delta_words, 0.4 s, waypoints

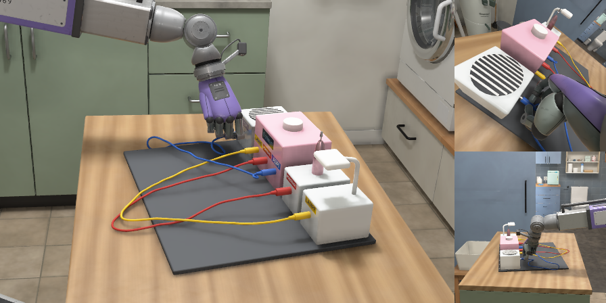R 31 636 1355, 8 97 22, 37 18 -91, 0, tips 20 37 104, 20 57 104, 7 33 70, -8 29 64, -17 31 56. Base. Camera 675, 2 44 90, 100 -4 0

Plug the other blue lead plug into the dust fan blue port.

R tipaway 0t502512491i501489492m500500500r500499499l501500501 B500500500
